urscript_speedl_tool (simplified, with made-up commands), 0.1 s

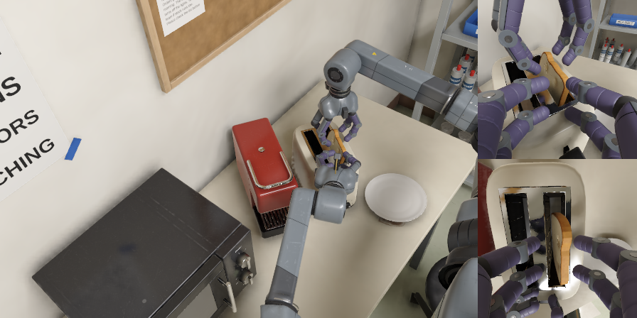R 206 1065 1000, 0 100 0, 97 0 24, 42, tips 22 -31 176, 22 31 176, -22 30 176, -22 -31 176. L 202 1079 903, 22 40 89, 97 1 -24, 20, tips 22 19 176, 22 -20 176, -22 -20 176, -22 20 176. Camera 1301, -7 75 65, 100 9 0

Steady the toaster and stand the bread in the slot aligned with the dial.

right: speedl(in_tool([-0.005, -0.031, -0.078, 0.00, 0.21, 0.04]), a=5)
right: rq_move(172)
right: set_thumb([0.000, -0.019, 0.000])
right: set_index([0.000, 0.019, 0.000])
right: set_middle([0.000, 0.019, 0.000])
right: set_ring([0.000, -0.019, 0.000])
left: speedl(in_tool([0.014, -0.002, -0.005, 0.00, 0.00, 0.00]), a=5)
left: rq_move(221)
left: set_thumb([0.000, 0.000, 0.000])
left: set_index([0.000, 0.000, 0.000])
left: set_middle([0.000, 0.000, 0.000])
left: set_ring([0.000, 0.000, 0.000])
